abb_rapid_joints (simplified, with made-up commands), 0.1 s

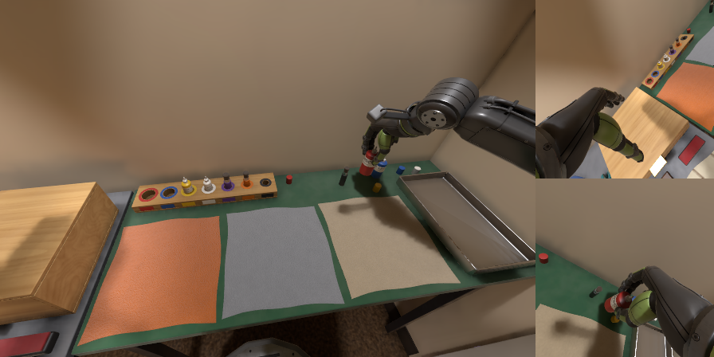R joints 90 72 -80 110 67 -71 46, 505 -347 135, 1 0 -100, 100 -10 1, 27, tips 15 26 124, 24 66 125, 6 68 125, -10 42 56, -22 42 51. L joints 107 94 -58 104 106 -101 -2, 318 450 313, -1 0 -100, -94 34 1, 96, tips 15 12 123, 21 -106 124, 4 -106 125, -13 -107 122, -28 -104 102. Torso joints 323. Base. Head -8 45. Camera 101 -11 494, 70 -10 -71, -14 -99 0
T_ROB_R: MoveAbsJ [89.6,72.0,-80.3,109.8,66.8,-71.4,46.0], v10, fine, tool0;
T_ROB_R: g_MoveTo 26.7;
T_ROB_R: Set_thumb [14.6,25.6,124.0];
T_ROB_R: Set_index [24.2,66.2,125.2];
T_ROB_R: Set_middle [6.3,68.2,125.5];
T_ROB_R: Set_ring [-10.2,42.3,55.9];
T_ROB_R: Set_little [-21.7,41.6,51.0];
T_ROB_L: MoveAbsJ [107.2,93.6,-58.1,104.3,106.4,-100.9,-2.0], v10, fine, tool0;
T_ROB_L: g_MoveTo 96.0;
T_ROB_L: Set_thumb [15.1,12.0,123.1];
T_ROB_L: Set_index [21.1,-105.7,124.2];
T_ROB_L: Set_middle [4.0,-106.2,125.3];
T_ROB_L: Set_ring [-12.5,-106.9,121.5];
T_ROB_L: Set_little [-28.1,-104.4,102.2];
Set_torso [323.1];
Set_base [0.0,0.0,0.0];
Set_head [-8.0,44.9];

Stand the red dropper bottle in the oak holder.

T_ROB_R: MoveAbsJ [90.7,69.7,-80.4,113.6,66.4,-74.0,49.8], v200, fine, tool0;
T_ROB_R: g_MoveTo 11.5;
T_ROB_R: Set_thumb [16.7,41.2,120.4];
T_ROB_R: Set_index [23.2,59.8,123.6];
T_ROB_R: Set_middle [6.3,59.9,122.4];
T_ROB_R: Set_ring [-10.5,43.1,55.7];
T_ROB_R: Set_little [-21.2,40.9,51.2];
T_ROB_L: MoveAbsJ [107.1,93.6,-58.2,104.3,106.4,-100.8,-2.1], v20, fine, tool0;
